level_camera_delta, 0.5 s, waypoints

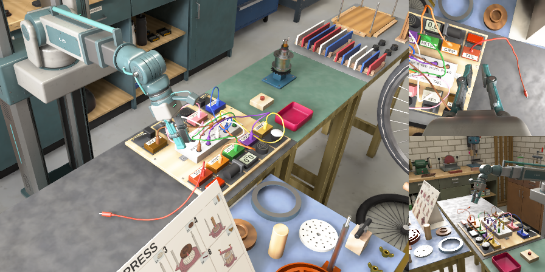R -24 804 959, 41 89 -22, -40 -4 -91, 20. Camera 960, 3 63 77, 100 -5 0

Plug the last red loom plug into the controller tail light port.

R420470420516484566500
